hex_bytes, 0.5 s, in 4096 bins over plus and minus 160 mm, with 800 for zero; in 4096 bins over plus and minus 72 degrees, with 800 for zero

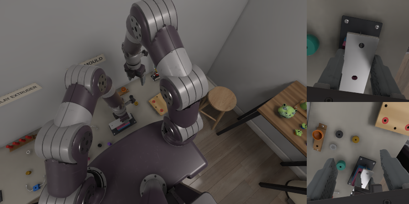R -93 627 446, -1 100 0, 90 0 -43, 70. L -180 807 283, 0 100 0, 53 0 -85, 43. Base. Camera 889, 0 90 44, 100 0 0

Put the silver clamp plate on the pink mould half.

80080080080080080041E8007FC899800800800A58800800800
